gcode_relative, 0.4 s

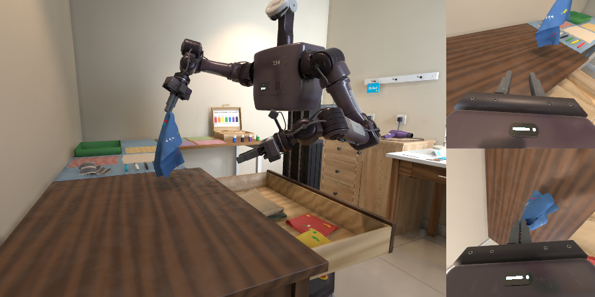R 548 -161 433, 48 7 -87, -86 -14 -49, 2. L 458 201 286, 58 -69 -42, -77 -64 0, 36. Base. Camera 954 801 451, -57 -81 -17, -82 58 0

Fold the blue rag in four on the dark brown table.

T1 G91 G1 X-40.8 Y32.7 Z32.5 A-0.2 B2.9 C2.8 S0.0
T2 G91 G1 X-0.1 Y0.4 Z0.0
